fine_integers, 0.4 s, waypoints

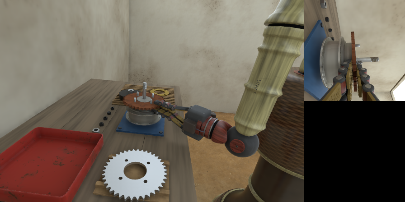R 581 201 96, 91 -41 2, -2 1 100, 7. Camera 465 744 356, 23 -89 -40, -96 -28 6
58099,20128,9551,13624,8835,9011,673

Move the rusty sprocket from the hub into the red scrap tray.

58615,21044,19060,13402,8794,9195,0
